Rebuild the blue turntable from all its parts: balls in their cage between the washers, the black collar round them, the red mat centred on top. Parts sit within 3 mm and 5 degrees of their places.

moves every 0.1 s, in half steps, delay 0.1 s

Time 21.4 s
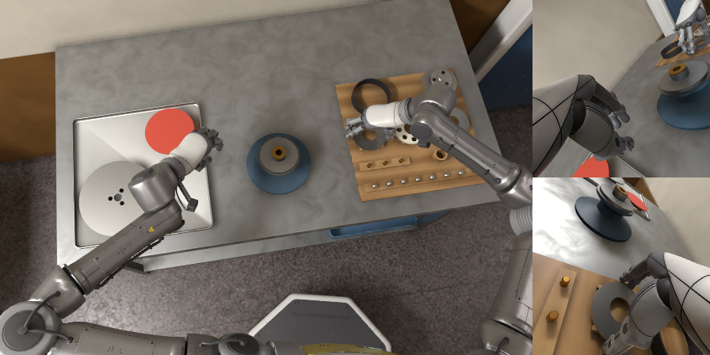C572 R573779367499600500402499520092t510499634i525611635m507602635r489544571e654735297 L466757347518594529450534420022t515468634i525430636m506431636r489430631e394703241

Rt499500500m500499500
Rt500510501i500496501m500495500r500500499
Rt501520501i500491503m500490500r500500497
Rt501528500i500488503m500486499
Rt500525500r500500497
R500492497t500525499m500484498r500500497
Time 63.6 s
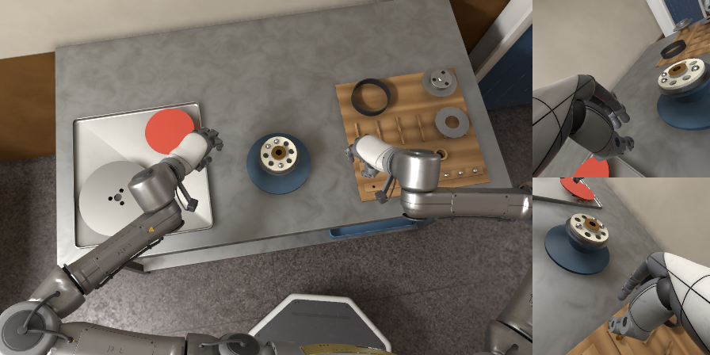C572 R564759338499600500444499583017t515528634i516574635m507546579r489543571e664717290 L466757347518594529450534420022t515468634i525430636m506431636r489430631e395702241

R609512491498536499500m500501501e567494439
R607512492500534497500
R607516492500532497500
R606524491500528500500
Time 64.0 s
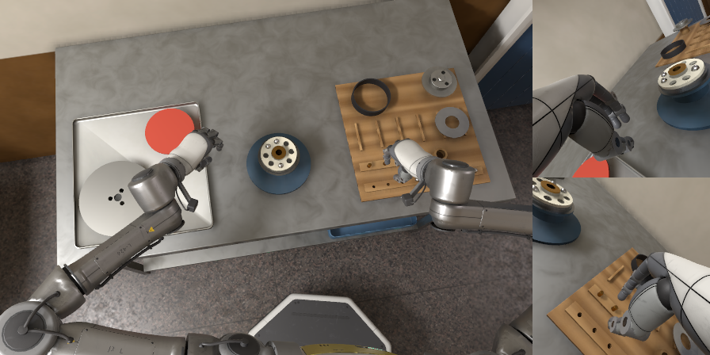C572 R586762336500600500466500594017t515528634i516574635m507547580r489543571e678716277 L466757347518594529450534420022t515468634i525430636m506431636r489430631e395702241

R593534491500524500500
R576542492498520499500
R548544497498512499500
R523540498
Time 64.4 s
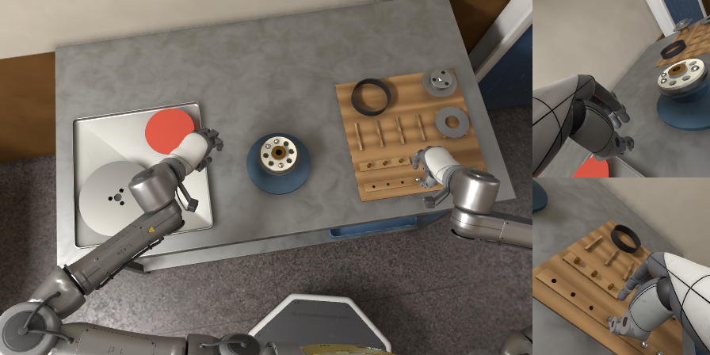C572 R602770335500600500480500598017t515528634i516574635m507547580r489543571e686719266 L466756347518594529450534420022t515468634i525430636m506431636r489430631e395702241

R507524498501502498500
hold
hold
hold
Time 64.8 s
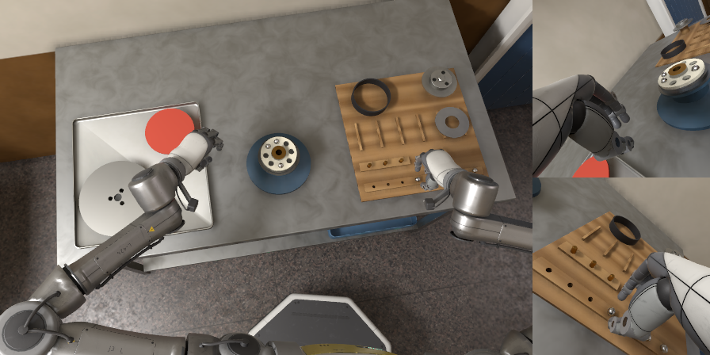C572 R603774335500600500481500598017t515528634i516574635m507547580r489543571e686722265 L466757347518594529450534420022t515468634i525430636m506431636r489430631e395702241

R501512498t500504500i500497500
R501524498t501505500i500495500
R501522498t501505500
R500510497t501504500i501495500
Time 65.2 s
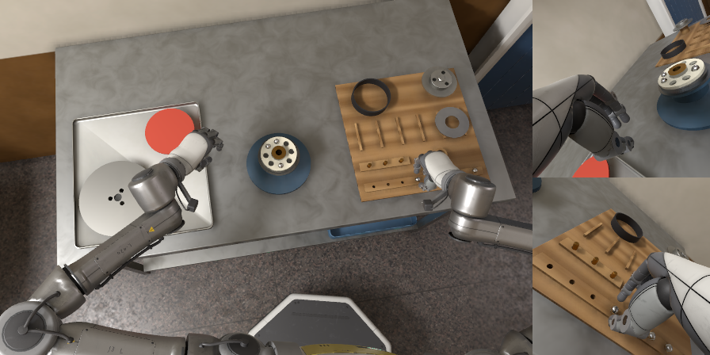C572 R603777335500600500481500598012t515531634i516571635m507547580r489543571e686723265 L466757347518594529450534420022t515468634i525430636m506431636r489430631e395702241

R500504497t501504500i501495500
Rt501504500
Rt501504500i500495500
Rt501504500i500495500
